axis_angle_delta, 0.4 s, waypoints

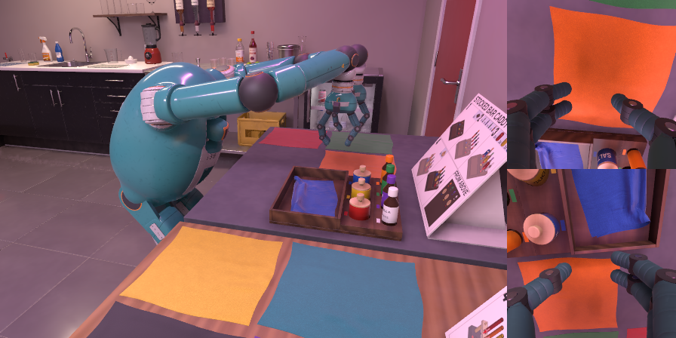R 569 -58 142, -3 0 -100, -100 1 3, 44, tips 0 -31 145, 12 29 146, -12 29 146. L 589 131 133, -2 -1 -100, 100 5 -2, 44, tips 0 31 146, 12 -30 146, -12 -30 146. Base. Camera 665 -1117 485, -30 87 -38, 95 32 -2

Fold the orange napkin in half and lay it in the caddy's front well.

right position: 5.3 8.2 -2.0; rotation: 0.43 -0.90 0.09 0.3; gripper: 4.4; thumb: 0.0 0.0 0.0; index: 0.0 0.0 0.0; middle: 0.0 0.0 0.0
left position: 2.9 7.7 -1.0; rotation: 0.00 0.00 -1.00 2.5; thumb: 0.0 0.1 0.0; index: 0.0 0.1 0.0; middle: 0.0 0.1 0.0
base: 0.0 0.0 0.0
